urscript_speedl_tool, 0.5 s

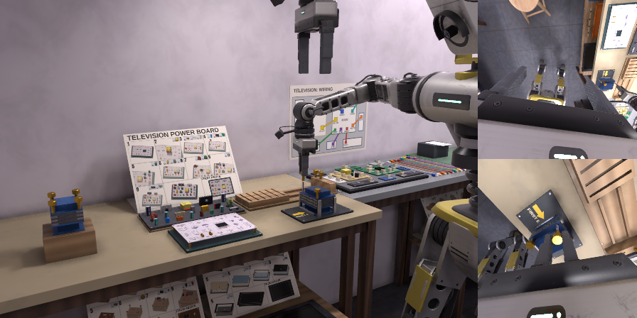R 217 347 1342, 0 100 0, -15 0 99, 19. L 152 -3 834, 0 100 0, -19 0 98, 110. Base. Camera 489, 0 22 98, 100 2 0

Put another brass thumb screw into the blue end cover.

speedl(in_tool([0.000, 0.000, 0.025, 0.00, 0.00, 0.00]), a=5) # right
rq_move(231) # right
speedl(in_tool([0.000, 0.000, 0.000, 0.00, 0.00, 0.00]), a=5) # left
rq_move(0) # left
set_base([0.000, 0.000, 0.000])
